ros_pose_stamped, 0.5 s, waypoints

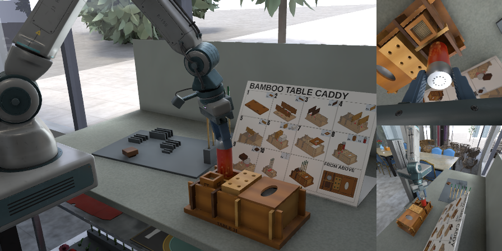R 427 -334 980, 19 -10 -98, 49 87 0, 41. Base. Camera -325 -913 1345, 69 65 -32, 66 -75 -7
pose: {position: {x: 0.4274, y: -0.3338, z: 0.9797}, orientation: {x: 0.251, y: 0.962, z: -0.025, w: 0.103}}
gripper: {position: 0.0412}
base: {forward: 0.0000, left: 0.0000, turn_left: 0.000}

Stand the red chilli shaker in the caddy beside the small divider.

pose: {position: {x: 0.4263, y: -0.3331, z: 0.9309}, orientation: {x: 0.250, y: 0.962, z: -0.025, w: 0.103}}
gripper: {position: 0.0359}
base: {forward: 0.0001, left: 0.0000, turn_left: 0.000}
